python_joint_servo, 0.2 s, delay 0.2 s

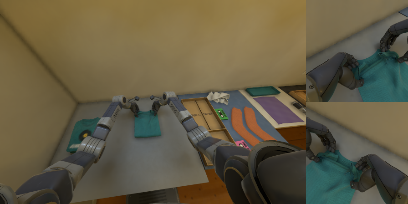R joints 10 41 -32 48 35 -63 13, 597 -88 42, -32 31 -90, 95 10 -31, 47, tips 15 16 124, 21 78 125, 4 78 125, -12 78 122, -27 80 109. L joints 3 44 -29 43 34 -61 14, 604 51 41, -32 -30 -90, -95 11 30, 47, tips 15 -15 125, 21 -78 125, 4 -78 125, -13 -79 122, -28 -80 109. Torso joints 683. Base. Camera 112 -11 740, 64 -9 -76, -14 -99 0
right.servo_j([0.173, 0.721, -0.554, 0.837, 0.612, -1.099, 0.219])
right.gripper.move(0.047)
right.move_thumb(0.015, 0.016, 0.124)
right.move_index(0.021, 0.078, 0.125)
right.move_middle(0.004, 0.078, 0.125)
right.move_ring(-0.012, 0.078, 0.122)
right.move_little(-0.027, 0.080, 0.109)
left.servo_j([0.058, 0.765, -0.513, 0.752, 0.590, -1.061, 0.250])
left.gripper.move(0.047)
left.move_thumb(0.015, -0.015, 0.125)
left.move_index(0.021, -0.078, 0.125)
left.move_middle(0.004, -0.078, 0.125)
left.move_ring(-0.013, -0.079, 0.122)
left.move_little(-0.028, -0.080, 0.109)
torso.move(0.683)
base.move(0.000, 0.000, 0.000)

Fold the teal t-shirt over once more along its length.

right.servo_j([0.172, 0.726, -0.553, 0.835, 0.610, -1.091, 0.216])
left.servo_j([0.056, 0.771, -0.510, 0.744, 0.591, -1.053, 0.246])
left.gripper.move(0.048)
left.move_thumb(0.015, -0.015, 0.124)
left.move_index(0.021, -0.078, 0.126)
left.move_middle(0.004, -0.077, 0.125)
